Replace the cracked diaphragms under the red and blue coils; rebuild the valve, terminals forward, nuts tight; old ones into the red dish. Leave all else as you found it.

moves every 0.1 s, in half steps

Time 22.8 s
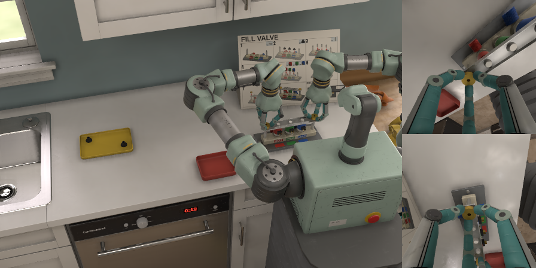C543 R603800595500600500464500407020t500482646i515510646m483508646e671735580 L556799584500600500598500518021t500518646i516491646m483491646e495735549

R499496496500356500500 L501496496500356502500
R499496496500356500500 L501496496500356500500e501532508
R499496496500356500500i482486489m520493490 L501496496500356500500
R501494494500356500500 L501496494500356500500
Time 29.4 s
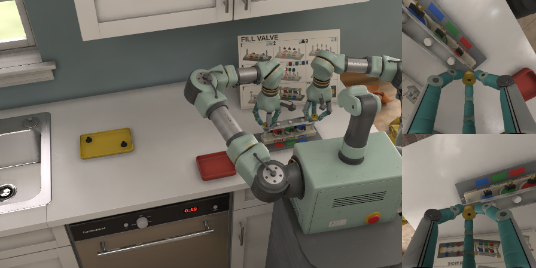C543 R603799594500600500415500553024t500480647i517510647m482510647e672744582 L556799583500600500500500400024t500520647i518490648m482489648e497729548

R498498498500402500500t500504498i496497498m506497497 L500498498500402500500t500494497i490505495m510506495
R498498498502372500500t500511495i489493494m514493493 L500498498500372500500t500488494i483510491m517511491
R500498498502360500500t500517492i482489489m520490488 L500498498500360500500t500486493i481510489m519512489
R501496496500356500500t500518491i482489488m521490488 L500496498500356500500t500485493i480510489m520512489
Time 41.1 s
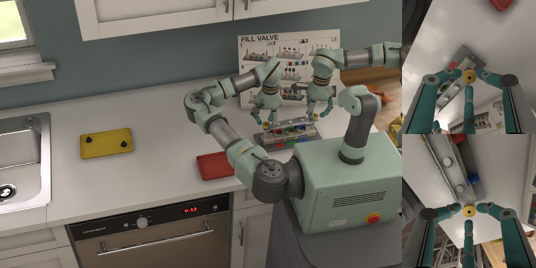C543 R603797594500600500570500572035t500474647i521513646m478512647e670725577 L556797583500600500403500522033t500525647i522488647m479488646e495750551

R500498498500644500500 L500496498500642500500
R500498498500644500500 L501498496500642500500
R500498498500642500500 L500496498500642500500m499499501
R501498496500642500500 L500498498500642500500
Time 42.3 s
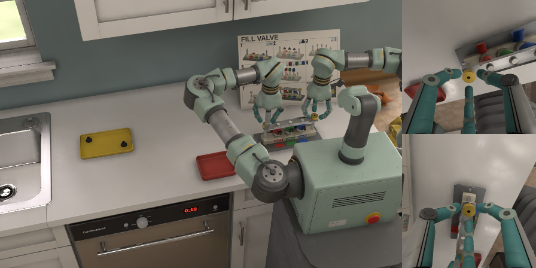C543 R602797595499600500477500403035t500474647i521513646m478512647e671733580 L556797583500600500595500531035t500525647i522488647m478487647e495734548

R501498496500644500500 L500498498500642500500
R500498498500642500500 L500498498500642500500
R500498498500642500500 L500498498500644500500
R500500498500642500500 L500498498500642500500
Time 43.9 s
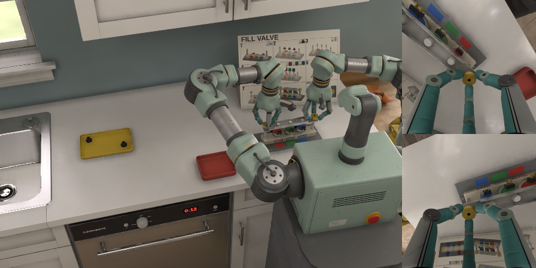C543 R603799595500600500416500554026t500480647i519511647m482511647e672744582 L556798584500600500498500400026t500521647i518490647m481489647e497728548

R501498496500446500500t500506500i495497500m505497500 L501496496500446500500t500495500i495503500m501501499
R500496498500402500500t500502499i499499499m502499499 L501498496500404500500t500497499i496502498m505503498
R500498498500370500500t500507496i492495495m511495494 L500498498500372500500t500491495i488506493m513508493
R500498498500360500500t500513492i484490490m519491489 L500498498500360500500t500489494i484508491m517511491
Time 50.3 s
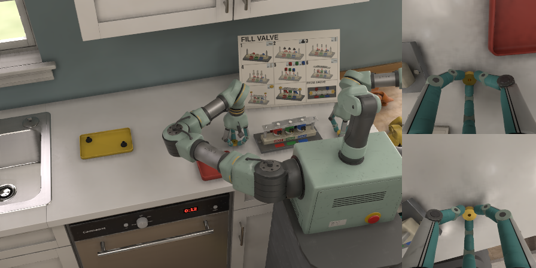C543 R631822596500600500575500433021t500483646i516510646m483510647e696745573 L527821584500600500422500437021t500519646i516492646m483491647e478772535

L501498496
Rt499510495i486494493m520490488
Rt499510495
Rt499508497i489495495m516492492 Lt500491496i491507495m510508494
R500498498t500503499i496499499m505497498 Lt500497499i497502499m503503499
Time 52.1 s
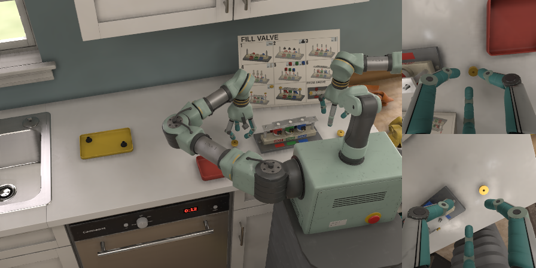C543 R617799594500600500559500419066t500459647i536521646m465520647e684732575 L531806580500600500421500438040t500528646i524486647m476486647e478763537

R360452476500538500500 L534440465500504500500
R360468476500540500500 L532446467
R370484477500540500500 L529454471
R388496480500538500500 L527460474
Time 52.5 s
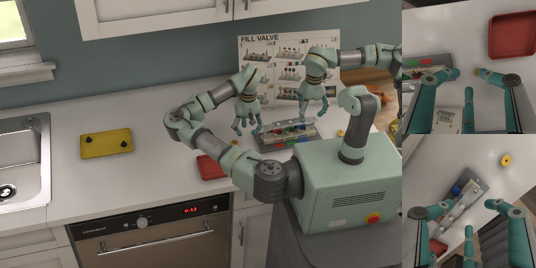C543 R592792590501600500538499408066t500459647i536521646m465520647e661729580 L537797574500600500420500439040t500528646i524486647m476486647e480758539

R415510485502530502500 L522468479500502500500
R443518488502522502500 L519474483
R471516493
L509490493
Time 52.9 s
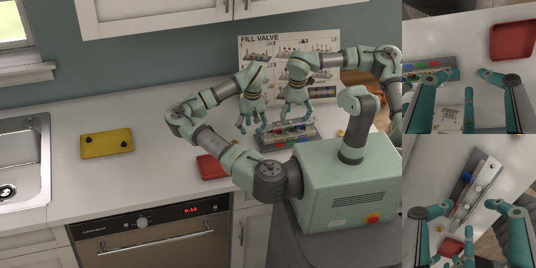C543 R580794588500600500524500403066t500459647i536521646m465520647e649731581 L539793571500600500420500440040t500528646i524486647m476486647e481755541

hold
R502498498500500500500
hold
hold
R503498496
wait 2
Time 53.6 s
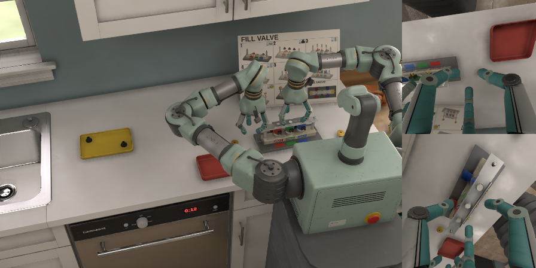C543 R579795588500600500523500403066t500459647i536521646m465520647e649731581 L540792571500600500420500440040t500528646i524486647m476486647e481755541

hold
L504498499
R502498498
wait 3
R504510501
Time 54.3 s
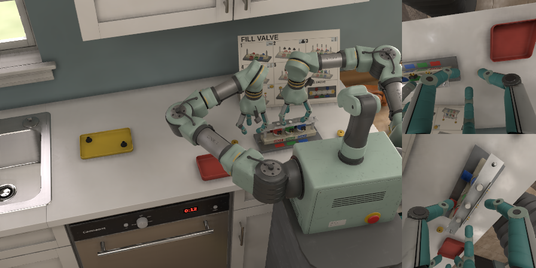C543 R579795588500600500523500403066t500459647i536521646m465520647e649731581 L540792571500600500420500440040t500528646i524486647m476486647e481755541

R504522501
R504530501
R504528499
R502518498
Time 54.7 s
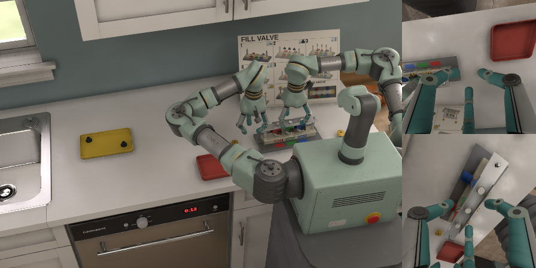C543 R579799588500600500523500403066t500459647i536521646m465520647e649734582 L540792571500600500420500440040t500528646i524486647m476486647e481755541

hold
hold
hold
Rt500510500i491494500m509495500
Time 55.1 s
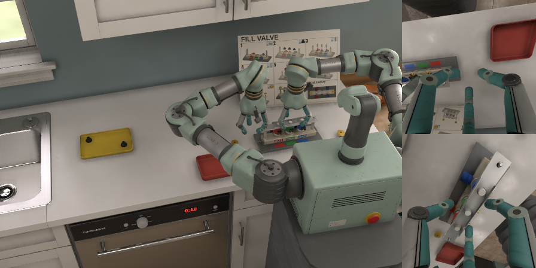C543 R579801588500600500523500403065t500460647i536521646m465520647e649735582 L540792571500600500420500440040t500528646i524486647m476486647e481755541

Rt500516501i489493500m511494500
Rt500516501m511494500
Rt500515499i489493499m512492498
Rt500511498i488492498m513490497
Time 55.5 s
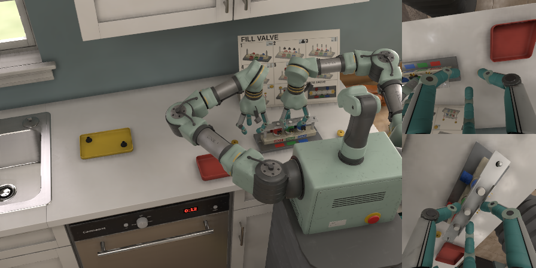C543 R579801588500600500523500403040t500475648i525517647m476517647e649735582 L540792571500600500420500440040t500528646i524486647m476486647e481755541

Rt500518496i488490498m513489496
Rt500521494i489488496m510487495
Rt500523492i492486495m507485494
Rt500527488i495484494m503483494
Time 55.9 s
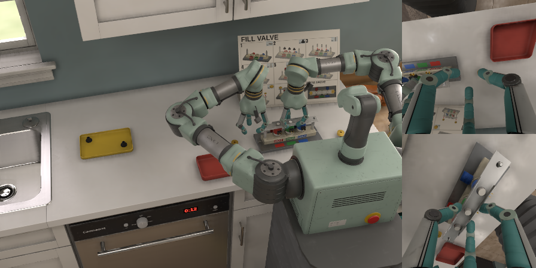C543 R579801588500600500523500403036t500477649i522517648m478517647e649735582 L540792571500600500420500440040t500528646i524486647m476486647e481755541

hold
hold
hold
R502482498
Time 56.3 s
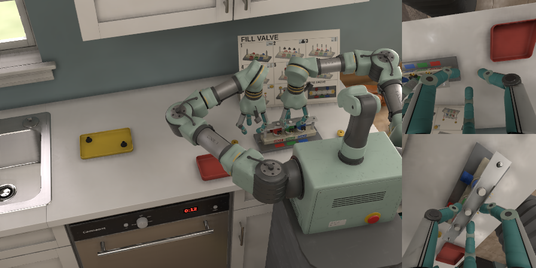C543 R579801588500600500524500403036t500477649i522517647m478517646e649735582 L540792571500600500420500440040t500528646i524486647m476486647e481755541

R502466498
R501456504
R504460513
R504478537
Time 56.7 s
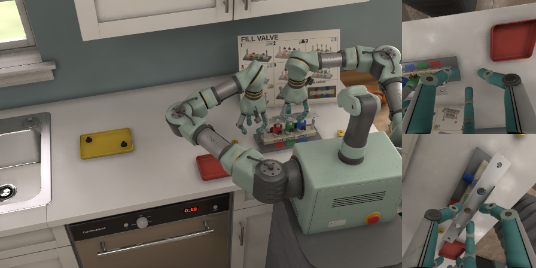C543 R579795590500600500524500403036t500477649i522517647m478516646e649731581 L540792571500600500420500440040t500528646i524486647m476486647e481755541

R505500562
R507530590
R506556607t500511495i504495500m496496501
R507580601t500515491i507493500m494494501
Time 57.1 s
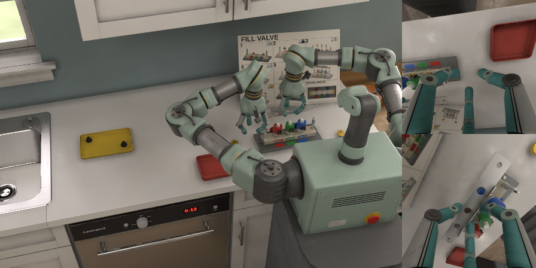C543 R580801606500600499523499403038t500476649i523517647m477517647e647734582 L540792571500600500420500440040t500528646i524486647m476486647e481755541

R506590582t500518489i508490499m493492501
R505586552t500523487i508487499m493488500
R505570527t500527485i506486498m494486499
R503542509t500527486i504484498m496485497
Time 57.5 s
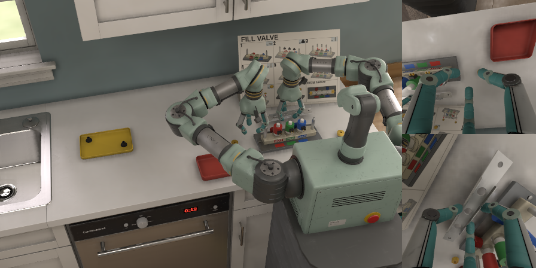C543 R581816616500600499524499403040t500478646i525518647m475518648e643745584 L540792571500600500420500440040t500528646i524486647m476486647e481755541

hold
hold
hold
hold
R502506498496500501500
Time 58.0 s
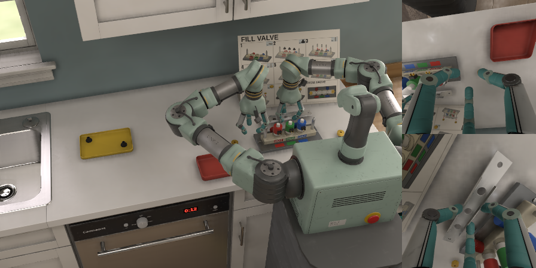C543 R580817616500600500523500403040t500478647i525518647m475518647e643747584 L540792571500600500420500440040t500528646i524486647m476486647e481755541

R502516500490500500500
R500524500
R502522500
R502514498
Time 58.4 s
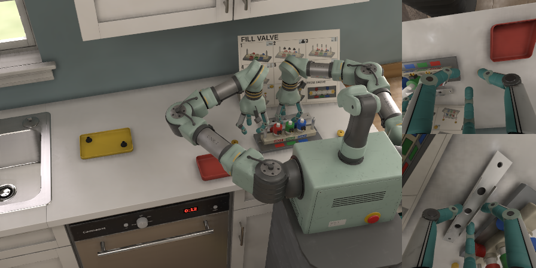C543 R580821616500600495523495403040t500478647i525518647m475518647e641750584 L540792571500600500420500440040t500528646i524486647m476486647e481755541

hold
hold
Rt500508500i499493500m501493500
Rt500512500i498489500m502489500
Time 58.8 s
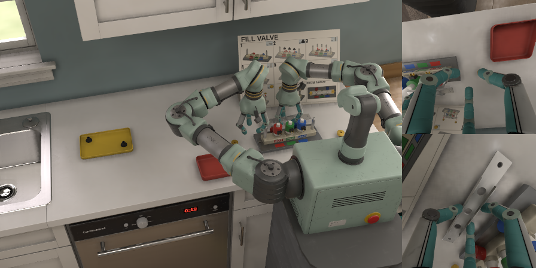C543 R580822616500600495523495403040t500478647i525518647m475519647e641750584 L540792571500600500420500440040t500528646i524486647m476486647e481755541

R503500496t500510500i496494500m504494500
R502502498t500504498i500496499m500496499 L506498501
Rt500499497i502500499m498500499 L511500506
Rt500498497i503500499m497500499 L519500509
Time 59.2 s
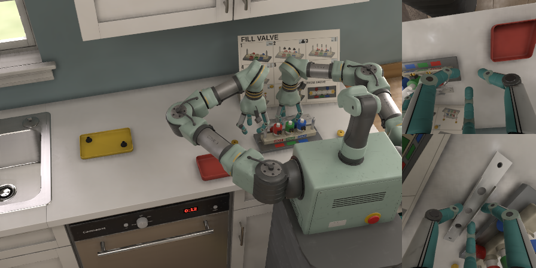C543 R580822616500600496523496403041t500478648i525520647m476520647e641750584 L541792572500600500420500440040t500528646i524486647m476486647e482755541

Rt500496498i504501499m496500499 L525500510
Rt500495500i505501500m495501500 L529500511500498500500
R503494496t500481500i513503500m487503500 L532500514
R503478496500502500500t500478500i513503500m485504500 L536500514
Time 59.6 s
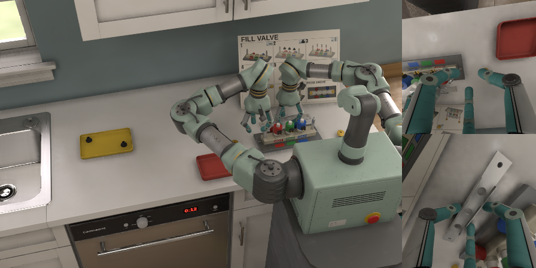C543 R580822616500600495523496403053t500471647i531521647m469521647e641750584 L545793574500600500420500440040t500528646i524486647m476486647e486755545

R505458497500508500500t500480499i507501500m491502500 L537500519
R507436495500530498500t500496500i500499500m499499500 L543500520500498500500
R512424488500558498500t500503500i497498500m504497500 L547500522
R524414480503590496500t500505501 L549502523
